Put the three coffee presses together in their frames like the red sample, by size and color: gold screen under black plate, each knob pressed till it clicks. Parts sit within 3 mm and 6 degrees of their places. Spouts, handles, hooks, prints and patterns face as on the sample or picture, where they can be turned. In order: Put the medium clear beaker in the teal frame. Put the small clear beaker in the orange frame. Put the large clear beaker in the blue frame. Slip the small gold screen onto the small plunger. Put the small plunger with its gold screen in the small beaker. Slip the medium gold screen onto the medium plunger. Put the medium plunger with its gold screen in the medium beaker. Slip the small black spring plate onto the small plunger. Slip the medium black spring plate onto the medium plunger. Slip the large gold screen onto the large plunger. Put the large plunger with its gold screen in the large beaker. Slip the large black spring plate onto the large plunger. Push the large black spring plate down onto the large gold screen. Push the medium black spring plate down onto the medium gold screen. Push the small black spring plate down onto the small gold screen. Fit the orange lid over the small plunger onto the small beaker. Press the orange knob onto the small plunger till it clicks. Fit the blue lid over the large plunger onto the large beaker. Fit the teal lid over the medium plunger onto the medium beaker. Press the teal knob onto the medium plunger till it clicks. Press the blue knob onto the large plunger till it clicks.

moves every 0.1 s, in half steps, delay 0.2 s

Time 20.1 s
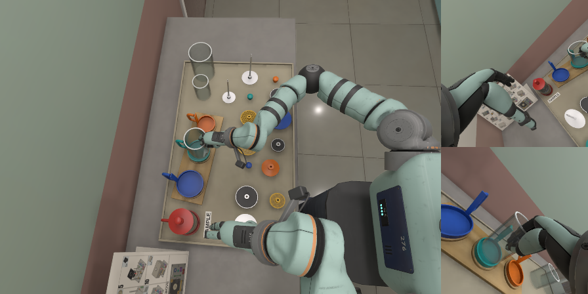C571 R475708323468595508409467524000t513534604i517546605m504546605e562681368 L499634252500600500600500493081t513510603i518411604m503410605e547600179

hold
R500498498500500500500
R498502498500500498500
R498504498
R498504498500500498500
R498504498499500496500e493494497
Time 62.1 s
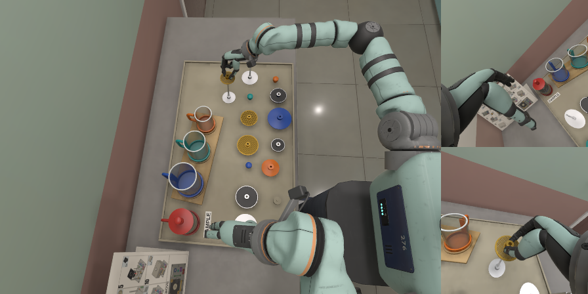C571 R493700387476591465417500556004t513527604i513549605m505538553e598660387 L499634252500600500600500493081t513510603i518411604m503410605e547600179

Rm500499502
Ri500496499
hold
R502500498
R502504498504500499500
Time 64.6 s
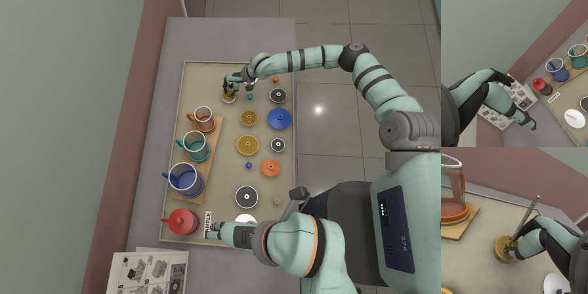C571 R493731387477592468417498556005t513527604i513550605m505537556e596679384 L499634252500600500600500493081t513510603i518411604m503410605e547600179

R502496498t500500501i500501500m500499500
Rt500499500m500499501
Rt500498500i500502500
R502490498t500497500i500502500
R502482498502500498500t500497500i500503500
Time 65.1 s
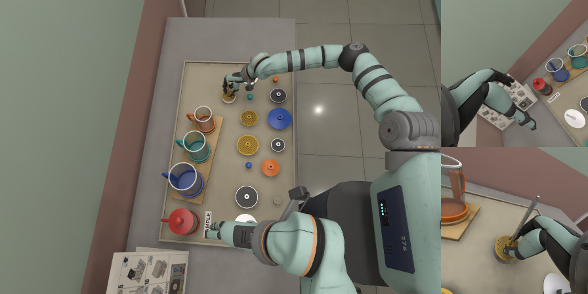C571 R493731387477592468417499556006t513526605i513552606m506536556e596678384 L499634252500600500600500493081t513510603i518411604m503410605e547600179

R502466498506502497500t500496500i499505500m500500501
R501450496508502497500t500498500m500501503
R501442496507500495500
R501448496509500492500i500501500m500501503
R501456496514500490500t500501500i500499500m500500502
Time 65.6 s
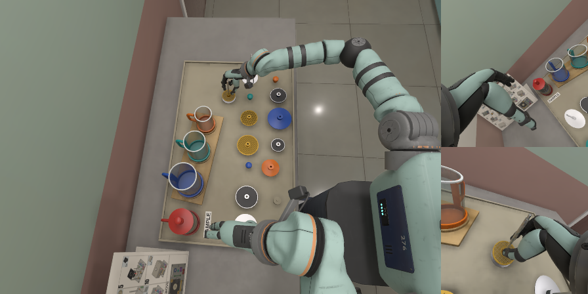C571 R493724387479594472418498557013t513522605i513557606m506537557e596674385 L499634252500600500600500493081t513510603i518411604m503410605e547600179

R501460494520500485500m500500502
R499462494523500482500t500503499i501496499m500499503
R499462494525500482500t500507498i501493498m500500501
R501466494524500484500t500501500i500498500m500500502
R501474494518500487500t500504499i500496499m499500500
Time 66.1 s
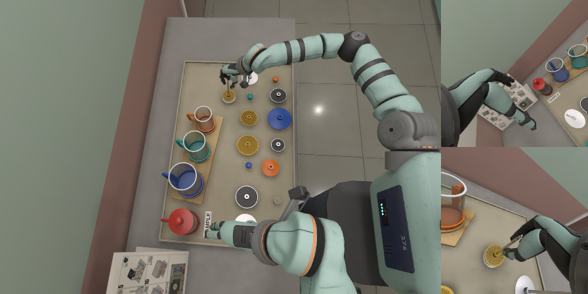C571 R493713387492599488418500557010t513523604i513555605m506537561e592667385 L499634252500600500600500493081t513510603i518411604m503410605e547600179

R501482496511500492500t501506498i501494498m500500498
Rt501510497i502490497
Rt500498501i500502501m500500501
Rt499499501i499501501m500500501
Rt500503499i500497499m500500498
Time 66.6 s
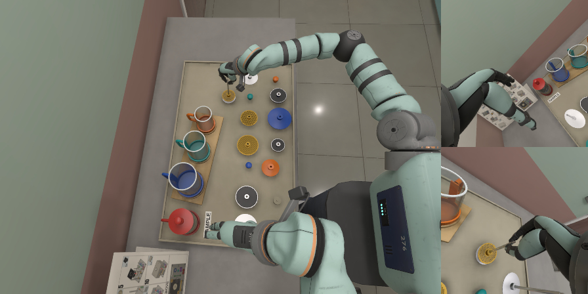C571 R493709386500600500418500557000t514531602i514547603m505537560e587665384 L499634252500600500600500493081t513510603i518411604m503410605e547600179

Rt499496501i499505501m500500501
hold
R503496495t499494502i499507502m500500502
Rm500500501
Ri500501500
R502496498
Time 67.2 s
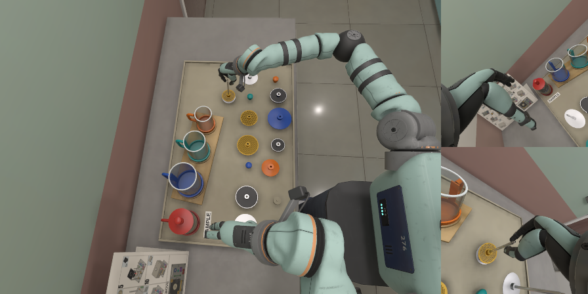C571 R493709386500600500418500557007t512526604i513553605m505537562e587665384 L499634252500600500600500493081t513510603i518411604m503410605e547600179

hold
Rt501502500
Rt501501500i500499500
R500494498t501504500i500498500
Rt500506500i500496500
R502496498i500496500
Rt499505500i500496500
Rt500505500i501495500
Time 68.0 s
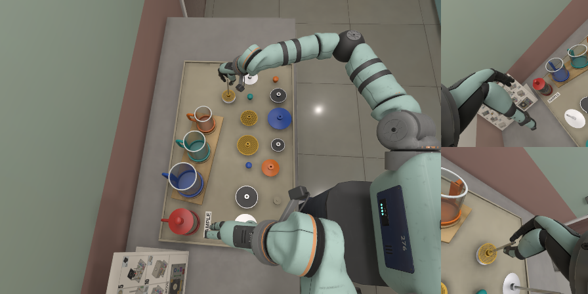C571 R493709386500600500418500557005t513527605i513553605m505537562e587665384 L499634252500600500600500493081t513510603i518411604m503410605e547600179

Rt500505500
Ri500495500
Rt500504498i500497499
Rt500505498i500496498m500500498
Rm500500497
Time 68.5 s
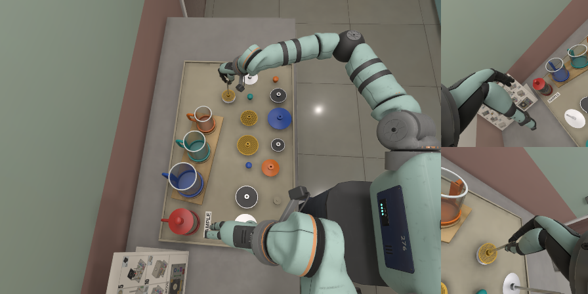C571 R493709386500600500418500557000t513532605i514548606m505537562e587665384 L499634252500600500600500493081t513510603i518411604m503410605e547600179

hold
Rm500500497
hold
hold
hold
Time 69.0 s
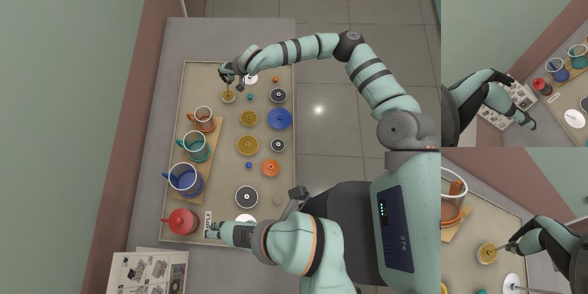C571 R493709386500600500418500557000t512533605i513548605m505537559e587665384 L499634252500600500600500493081t513510603i518411604m503410605e547600179

R502494498
R502490498
R504486497
R501478496
R499472494500498500500
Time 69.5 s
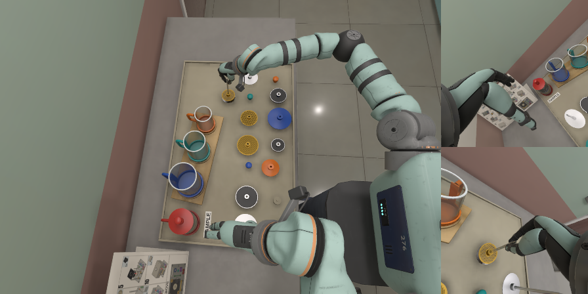C571 R493708386500600500418500557000t512533605i513548605m505537558e587665384 L499634252500600500600500493081t513510603i518411604m503410605e547600179

R496464490
R493454485500496500500
R488444478500494500500
R483440472500494500500
R478436463500494500500
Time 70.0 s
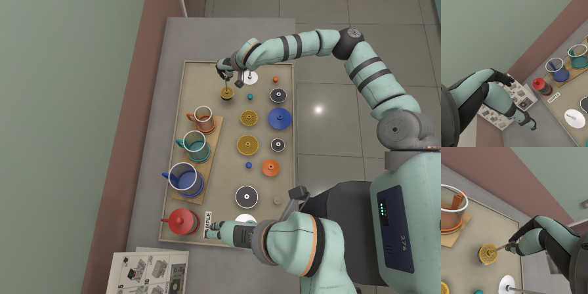C571 R491699384500600500416500554000t512533605i513548605m505537558e585662384 L499634252500600500600500493081t513510603i518411604m503410605e547600179

R472432456500492500500
R467434449500492500500
R464440443500492500500
R462450443500492500500
R464460443500492502500
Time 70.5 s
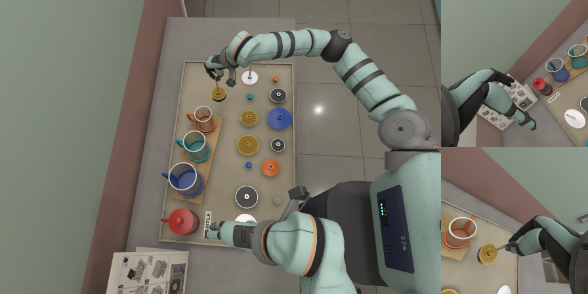C571 R483682373501600499413501548000t512533605i513548605m505537558e575659380 L499634252500600500600500493081t513510603i518411604m503410605e547600179

R467472447500492502500
R472484454
R477492461500496500500t502504498
R483500470
R489506480500498502500
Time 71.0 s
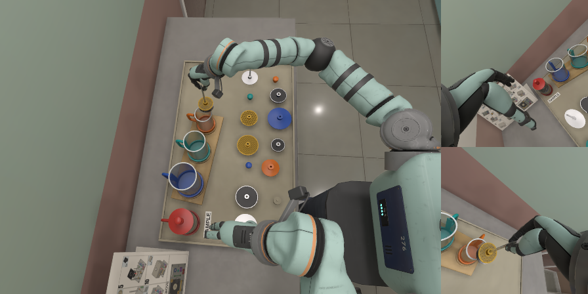C571 R473675359501600500410501543000t512533605i513548605m505537558e562657372 L499634252500600500600500493081t513510603i518411604m503410605e547600179

R493506485
R498506488
R499504492
R501502496
hold
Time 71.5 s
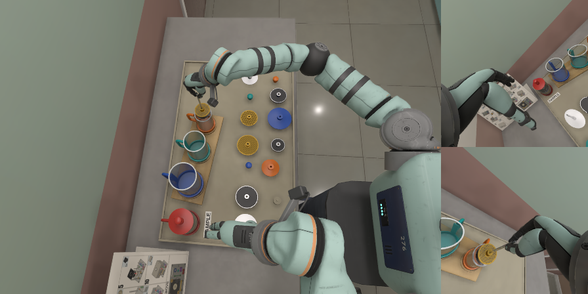C571 R470677355500600500409500542000t513533604i513548605m505537558e558658369 L499634252500600500600500493081t513510603i518411604m503410605e547600179

hold
hold
hold
hold
hold
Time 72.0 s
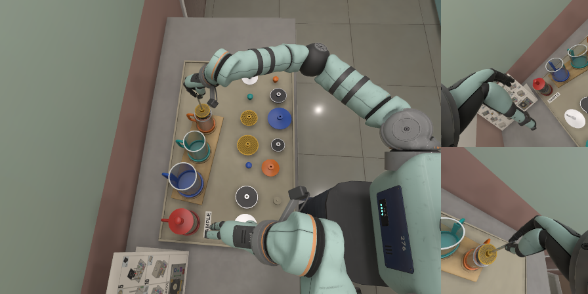C571 R470678355500600500409500542000t513533604i513548605m505537558e558659369 L499634252500600500600500493081t513510603i518411604m503410605e547600179

hold
Rt500504499
hold
hold
R502498498
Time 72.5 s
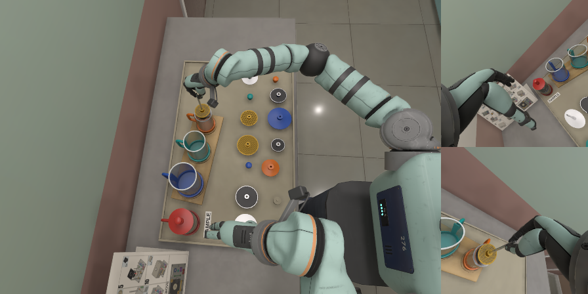C571 R470678355500600500409500542000t513533604i513548605m505537558e558659369 L499634252500600500600500493081t513510603i518411604m503410605e547600179

R502500498
R502502498
R502502498
R504502497
R504502497
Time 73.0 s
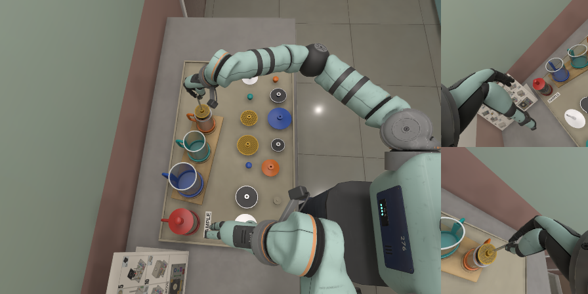C571 R470679355500600500409500542000t513533604i513548605m505537558e558659369 L499634252500600500600500493081t513510603i518411604m503410605e547600179

R502504498
R502508498
R504506497
hold
hold
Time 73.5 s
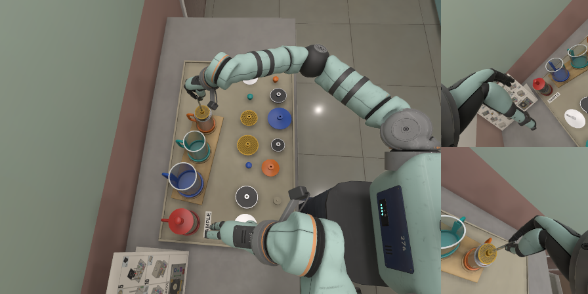C571 R470681355500600500409500542000t513533604i513548605m505537558e558660369 L499634252500600500600500493081t513510603i518411604m503410605e547600179

hold
hold
hold
hold
R502504498
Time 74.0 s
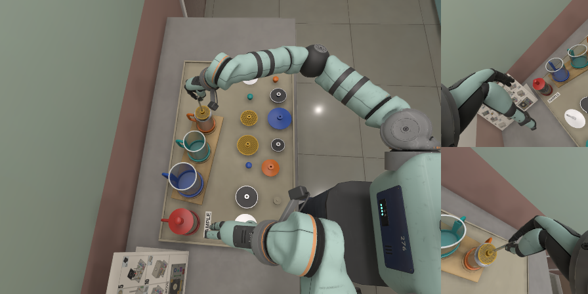C571 R470682355500600500409500542000t513533604i513548605m505537558e558661370 L499634252500600500600500493081t513510603i518411604m503410605e547600179

R502516498
R504530497
R504542497
R505554495
R505562495
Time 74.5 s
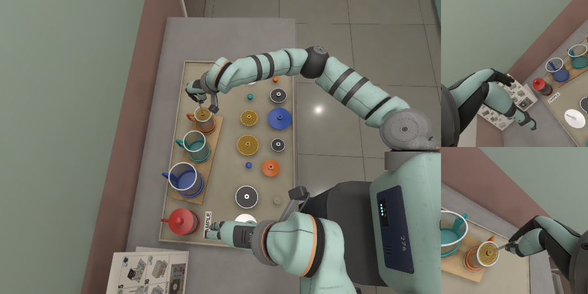C571 R470687355500600500409500542000t513533604i513548605m505537558e559663370 L499634252500600500600500493081t513510603i518411604m503410605e547600179

R505556495
R505544495
R503528495
R502514498
R502504498
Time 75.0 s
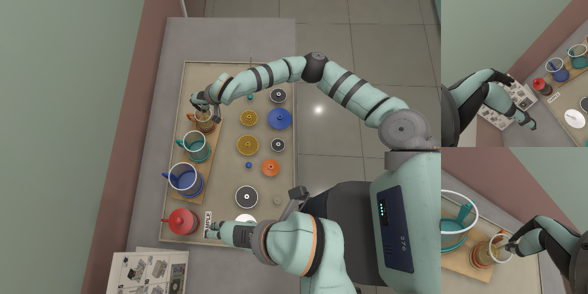C571 R471703354500600500409500542000t513533604i513548605m505537558e561670371 L499634252500600500600500493081t513510603i518411604m503410605e547600179

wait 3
Rt500503499
Rt500501500i500499500
R504496497t500499500i500501500
Rt500499500i500502500
R502496500t500498500i500502500
Rt500497500i499503500
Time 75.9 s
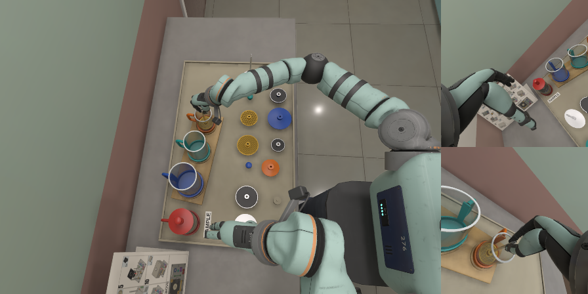C571 R471704354500600500409500542000t513532604i513548605m505537558e562671370 L499634252500600500600500493081t513510603i518411604m503410605e547600179

R502494498t500496500i499503500
Rt500496500m500500501
Rm500500502
Rt500498500i500501500
Ri500501500m500500502
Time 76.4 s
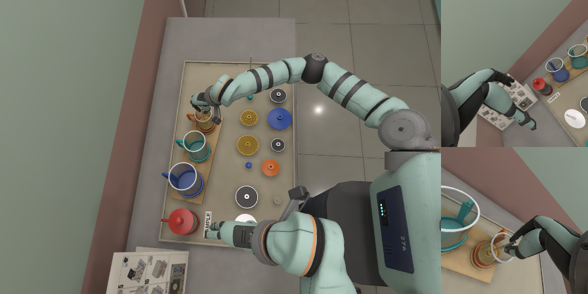C571 R470704354500600500409500542004t512528604i513551605m505537558e562671370 L499634252500600500600500493081t513510603i518411604m503410605e547600179

Rm500500502
R504494497
R504482497m500500502
R504472497
R508464499498498500500
R518464501496498503500t501498500i500501500
R543480505492496503500
